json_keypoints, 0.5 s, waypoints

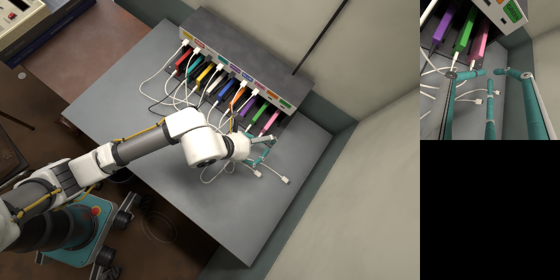R 481 -612 90, 48 -61 -63, -51 -78 36, 20, tips 0 -16 200, 14 8 199, -14 9 200. Base. Camera 180 -464 841, 32 3 -95, 33 -94 8
{"arm": {"points": [423.3, -539.0, 165.8, 491.2, -596.0, 82.5, 470.8, -627.3, 96.9], "thumb": [0.0, -16.4, 199.6], "index": [13.9, 8.5, 199.2], "middle": [-14.0, 8.7, 199.6]}, "base": [0.0, 0.0, 0.000]}

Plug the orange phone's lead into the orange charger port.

{"arm": {"points": [426.8, -546.1, 163.8, 487.6, -609.7, 79.8, 463.7, -638.6, 93.8], "index": [13.5, 8.4, 199.2], "middle": [-14.3, 8.8, 199.7]}, "base": [0.1, 0.1, 0.000]}
